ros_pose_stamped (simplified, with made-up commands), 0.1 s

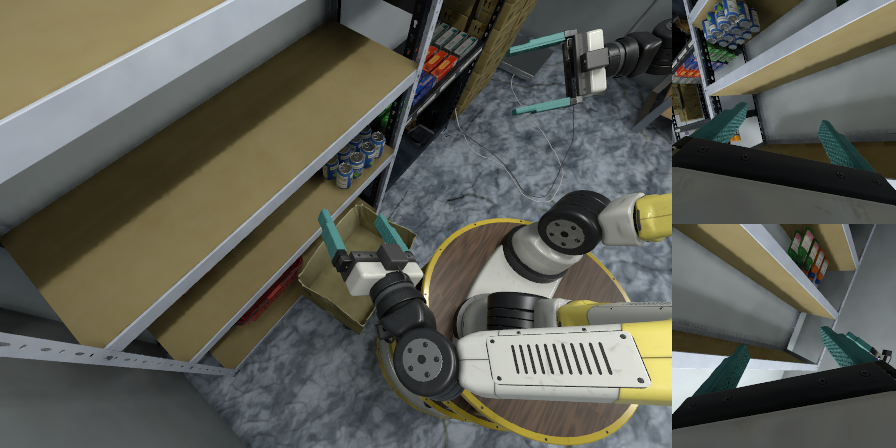R 369 -182 1310, 71 65 -28, -67 49 -56, 105. L 439 252 1242, 81 -49 -31, 58 70 42, 105. Camera 310 477 1724, 28 -37 -89, -77 -64 3
right_pose: {position: {x: 0.3694, y: -0.1816, z: 1.3103}, orientation: {x: -0.502, y: 0.622, z: 0.038, w: 0.600}}
right_gripper: {position: 0.1050}
left_pose: {position: {x: 0.4394, y: 0.2523, z: 1.2419}, orientation: {x: 0.389, y: 0.708, z: -0.026, w: 0.589}}
left_gripper: {position: 0.1050}

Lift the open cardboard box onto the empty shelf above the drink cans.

right_pose: {position: {x: 0.3891, y: -0.1734, z: 1.2660}, orientation: {x: -0.561, y: 0.612, z: 0.017, w: 0.557}}
right_gripper: {position: 0.1020}
left_pose: {position: {x: 0.4447, y: 0.2481, z: 1.1974}, orientation: {x: 0.457, y: 0.701, z: -0.019, w: 0.547}}
left_gripper: {position: 0.1020}
